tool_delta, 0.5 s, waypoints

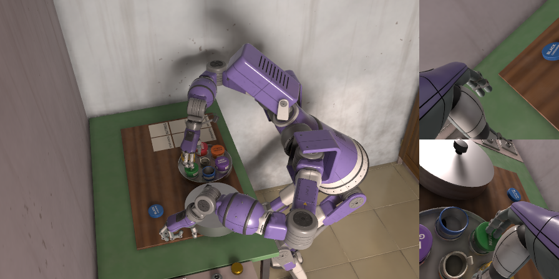R -124 1319 1366, 5 99 13, -42 13 -90, 69, tips 15 4 125, 24 88 125, 6 88 124, -10 40 66. L -160 1279 947, 0 100 0, 100 0 1, 79, tips 15 1 125, 24 -93 126, 6 -94 126, -10 -40 66. Base. Camera 1396, -3 67 75, 100 5 0

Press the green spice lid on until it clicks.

R500499500507501499524t500490500i499516501m501517501r500500499 L500499500500500500501t500500500i500500500m500500500r500500500 B500500500
